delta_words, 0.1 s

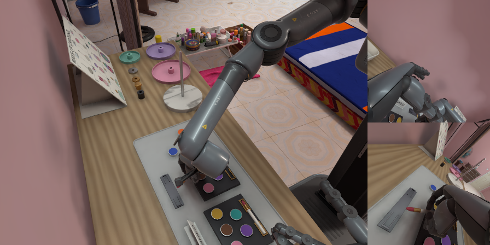R -9 721 475, 1 100 -2, -40 2 91, 0, tips 17 36 107, 25 54 109, 6 45 63, -13 42 57. L 189 436 215, -61 -7 79, 79 -16 59, 96, tips 17 13 122, 29 -106 123, 6 -107 125, -18 -107 121. Camera 1544, -3 71 70, 100 4 0

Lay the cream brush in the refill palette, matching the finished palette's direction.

R right 10 up 1 away 5 cw 9t501503499i500497498m500500500r500500500 L tipaway 0
